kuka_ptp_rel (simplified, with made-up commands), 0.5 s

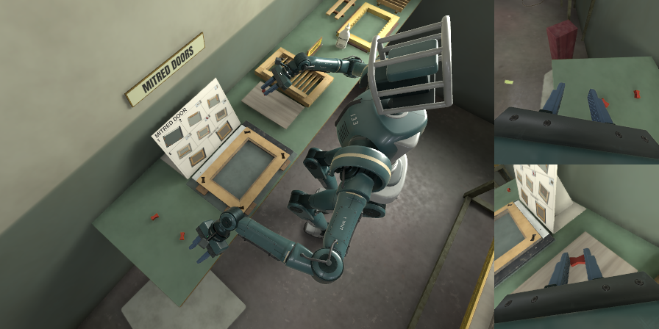R joints 26 45 -27 116 -122 58 -3, 513 -161 97, 59 54 -60, 68 -73 0, 27. L joints 26 91 -32 99 -135 68 78, 447 638 140, 39 60 -70, 84 -54 0, 44. Torso joints 278. Base. Camera 240 709 1131, 17 -41 -90, -92 -40 1

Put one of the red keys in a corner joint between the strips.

R: GRIP(0.0)
L: PTP_REL {A1 -7.72, A2 3.69, A3 -3.59, A4 7.72, A5 -7.34, A6 -16.81, A7 3.76}
